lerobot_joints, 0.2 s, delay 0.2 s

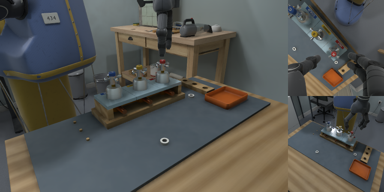R joints 129 16 -115 115 -62 28 76, 633 33 1028, 0 1 -100, -37 93 1, 81, tips 0 -58 177, 15 46 178, -15 46 178. Torso joints 597. Camera 941 -592 1165, -48 76 -43, 85 52 -3
{"j1.pos": 128.8, "j2.pos": 16.4, "j3.pos": -115.1, "j4.pos": 115.2, "j5.pos": -62.2, "j6.pos": 27.9, "j7.pos": 75.5, "grip.pos": 53, "thumb_x.pos": 0.0, "thumb_y.pos": -58.0, "thumb_z.pos": 177.0, "index_x.pos": 15.2, "index_y.pos": 45.8, "index_z.pos": 178.3, "middle_x.pos": -15.2, "middle_y.pos": 45.8, "middle_z.pos": 178.3, "t1.pos": 597.1}

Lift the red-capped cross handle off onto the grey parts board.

{"j1.pos": 127.3, "j2.pos": 16.4, "j3.pos": -116.1, "j4.pos": 116.2, "j5.pos": -61.6, "j6.pos": 25.5, "j7.pos": 75.6, "grip.pos": 37, "thumb_x.pos": 0.0, "thumb_y.pos": -41.7, "thumb_z.pos": 177.0, "index_x.pos": 15.2, "index_y.pos": 34.1, "index_z.pos": 178.4, "middle_x.pos": -15.2, "middle_y.pos": 34.1, "middle_z.pos": 178.4, "t1.pos": 597.3}
